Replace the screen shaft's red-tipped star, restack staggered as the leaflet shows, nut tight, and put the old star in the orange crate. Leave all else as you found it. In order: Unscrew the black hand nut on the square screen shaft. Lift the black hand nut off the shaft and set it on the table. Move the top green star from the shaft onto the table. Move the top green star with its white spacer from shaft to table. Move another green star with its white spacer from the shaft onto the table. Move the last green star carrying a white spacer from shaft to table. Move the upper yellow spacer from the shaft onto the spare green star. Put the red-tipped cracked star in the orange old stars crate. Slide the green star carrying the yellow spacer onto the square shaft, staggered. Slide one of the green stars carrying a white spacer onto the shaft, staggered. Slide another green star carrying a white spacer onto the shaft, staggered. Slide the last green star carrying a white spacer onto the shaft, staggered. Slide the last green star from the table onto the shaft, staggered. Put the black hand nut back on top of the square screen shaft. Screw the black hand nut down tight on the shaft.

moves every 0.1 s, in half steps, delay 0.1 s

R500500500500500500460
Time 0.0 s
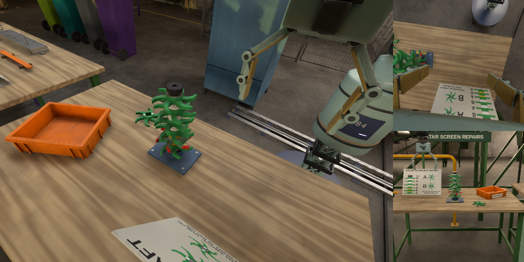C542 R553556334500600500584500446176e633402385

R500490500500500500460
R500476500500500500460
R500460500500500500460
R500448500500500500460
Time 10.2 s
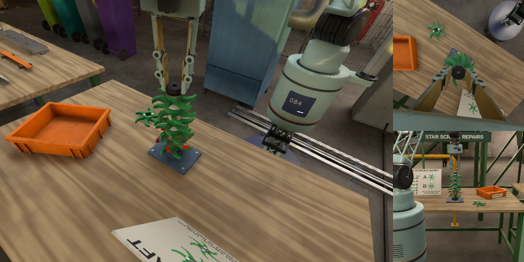C542 R490559365500600500600500499042e571406418

R498496498500422500500
R498496498500422500500
R498496498500424500500
R498496498500422500500
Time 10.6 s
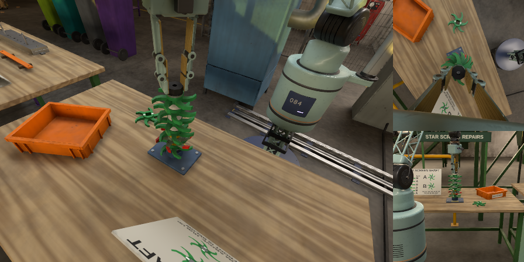C542 R490559365500600500583500555042e571406418

R500496498500422500500
R500496498500422500500
R500496498500422500500
R500496498500422500500
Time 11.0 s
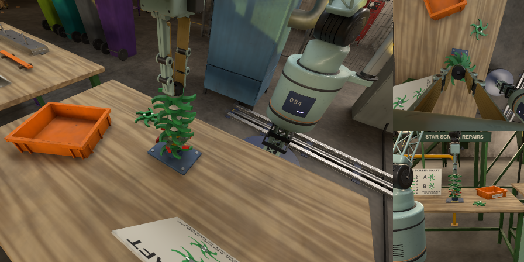C542 R490559365500600500537500593042e571406418

R500496498500422500500
R500496498500422500500
R500496498500438500500
R500496498500470500500
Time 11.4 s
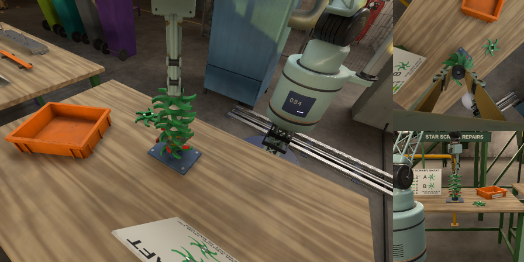C542 R490559365500600500482500598042e570406418

hold
hold
R500500500500500500500
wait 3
R500500500500500500521
hold
hold
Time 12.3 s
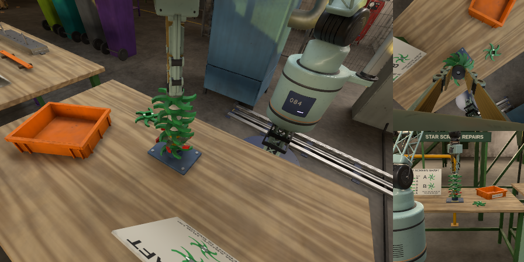C542 R490559365500600500478500598042e570406418

hold
hold
hold
R500500500500502500500
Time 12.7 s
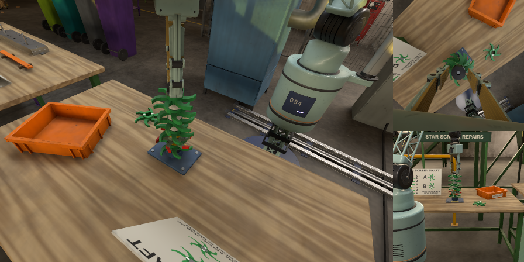C542 R490559365500600500479500598063e570406418

R500498500500524500500
R500498498500554500500
R502498498500572500500
R500498500500576500500
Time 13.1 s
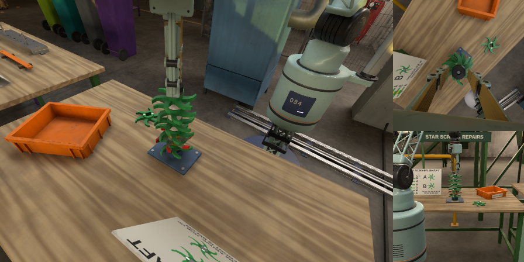C542 R490559365500600500514500599063e571406418

R500500500500576500500
R500500500500578500500
R500502500500578500500
R500500500500576500500
